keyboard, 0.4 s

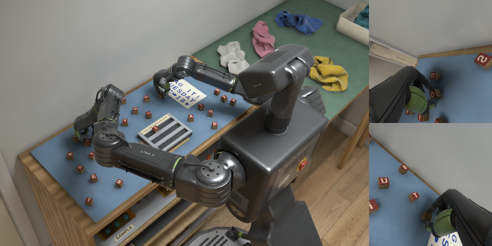R -28 1160 1257, 1 100 0, -75 0 66, 6, tips 15 31 124, 16 61 125, 6 44 72, -10 40 63, -21 39 57. L -294 1163 988, 2 97 -24, 100 0 6, 6, tips 15 -31 124, 16 -60 125, 7 -44 71, -10 -40 63, -21 -39 57. Base. Camera 1203, 4 73 68, 100 -6 0

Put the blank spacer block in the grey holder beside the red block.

R> d1 r37 s50 e1 x6 middle 0 0 -4 ring 0 0 -4 little 0 1 -3 L> x6 middle 0 0 -3 ring 0 0 -3 little 0 0 -2
